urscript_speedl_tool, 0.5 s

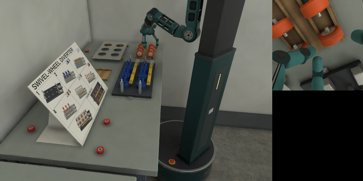R 79 548 1410, 0 100 0, 39 0 -92, 44, tips 0 -12 152, 58 33 153, -11 6 152. Base. Camera 632, 0 55 84, 100 -1 0

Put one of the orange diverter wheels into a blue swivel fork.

speedl(in_tool([0.004, 0.003, 0.086, 0.00, 0.00, 0.00]), a=5)
rq_move(178)
set_thumb([0.000, 0.000, 0.000])
set_index([0.000, 0.000, 0.000])
set_middle([0.000, 0.000, 0.000])
set_base([0.000, 0.000, 0.000])
